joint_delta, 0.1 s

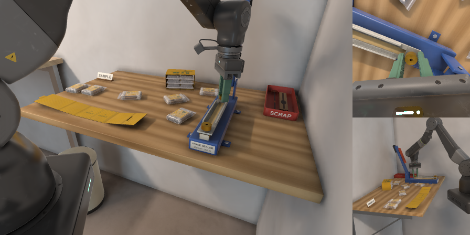R joints -35 47 75 0 57 -137, 555 270 68, 0 -1 -100, 12 99 -1, 26. Torso joints 470. Base. Camera 291 -281 309, 18 86 -47, 98 -20 1

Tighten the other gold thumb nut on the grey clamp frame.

R500500500500500500474 B500500500
